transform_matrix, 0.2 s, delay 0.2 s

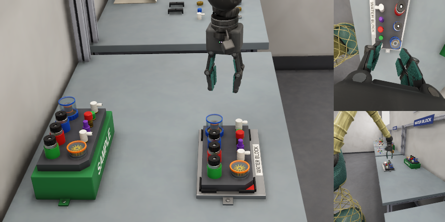R 718 -120 1048, 0 0 -100, 78 -63 0, 49. Camera 1275 919 1684, -31 -80 -52, -92 39 -5
matrix: 0.628 0.778 0.004 0.718 0.778 -0.628 0.002 -0.120 0.004 0.002 -1.000 1.048; gripper: 0.049

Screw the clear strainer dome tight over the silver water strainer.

matrix: 0.194 0.981 0.000 0.693 0.981 -0.194 0.003 -0.107 0.003 0.000 -1.000 1.067; gripper: 0.089
